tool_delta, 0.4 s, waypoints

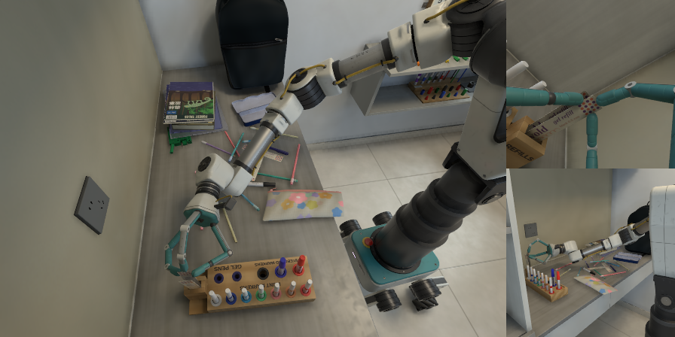R -155 536 129, -12 -3 -99, -86 -49 12, 22, tips 0 -17 167, 13 8 166, -16 11 168. Base. Camera 697, -2 79 61, 100 3 0

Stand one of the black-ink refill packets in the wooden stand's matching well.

R494496499500500500514t500491500i509505501m494501499 B500500500
